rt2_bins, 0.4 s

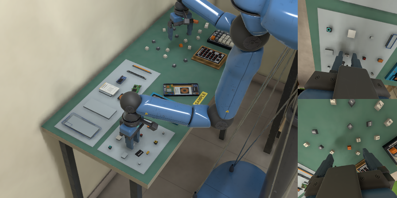R 589 -235 967, 0 0 -100, -50 -87 0, 94. L 379 407 920, 0 0 -100, 7 -100 0, 30. Base. Camera -253 1144 2128, 42 -57 -71, -80 -60 0

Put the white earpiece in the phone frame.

0 128 128 128 128 128 128 0 128 129 127 128 128 128 229 128 128 128
